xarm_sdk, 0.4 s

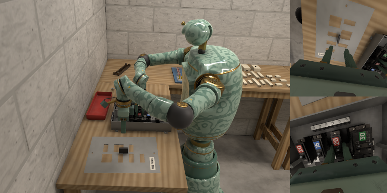R 383 17 905, -1 21 -98, 100 1 -1, 23. L 453 302 1012, 1 0 -100, 5 -100 0, 36. Base. Camera 380 1212 1661, -2 -88 -47, -100 0 4
right.set_servo_cartesian([383.0, 17.3, 904.7, -179.6, -12.4, 90.5])
right.set_gripper_position(180)
left.set_servo_cartesian([452.9, 302.0, 1012.0, -180.0, -0.4, 2.7])
left.set_gripper_position(279)
base.move(0.0, 0.0, 0.0)

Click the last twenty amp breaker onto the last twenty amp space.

right.set_servo_cartesian([383.4, 17.3, 906.2, -179.9, -12.8, 90.5])
right.set_gripper_position(280)
left.set_servo_cartesian([452.9, 302.7, 1002.2, -179.9, -0.4, 2.7])
left.set_gripper_position(225)
base.move(-0.1, 0.1, 0.0)
